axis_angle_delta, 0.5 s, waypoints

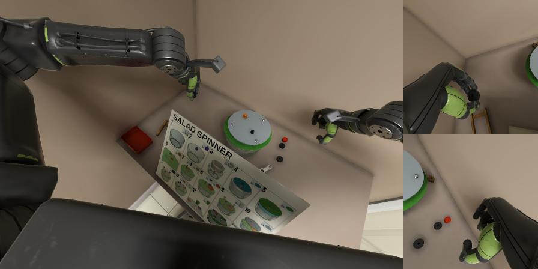R 455 -348 165, 0 0 -100, 100 0 0, 30, tips 16 16 107, 16 77 108, 6 44 75, -10 40 66, -21 40 59. L 491 101 254, 1 1 -100, -100 6 -1, 18, tips 14 -29 124, 24 -62 126, 6 -62 125, -10 -43 56, -22 -41 51. Base. Head 9 56. Camera 93 9 604, 55 8 -83, 15 -99 0

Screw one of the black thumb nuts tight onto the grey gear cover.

right position: 0.0 0.0 0.0; gripper: 2.9; thumb: 0.1 0.1 0.0; index: 0.0 0.0 0.0; middle: 0.0 0.0 0.0; ring: 0.0 0.0 0.0; little: 0.0 0.0 0.0
left position: -1.2 -11.1 -2.2; rotation: -0.01 0.00 1.00 13.8; gripper: 0.3; thumb: 0.2 -2.0 -0.6; index: -0.2 1.2 -0.4; middle: 0.0 0.7 -0.3; ring: 0.0 0.0 0.0; little: 0.1 0.1 0.1
base: 0.0 0.0 0.0
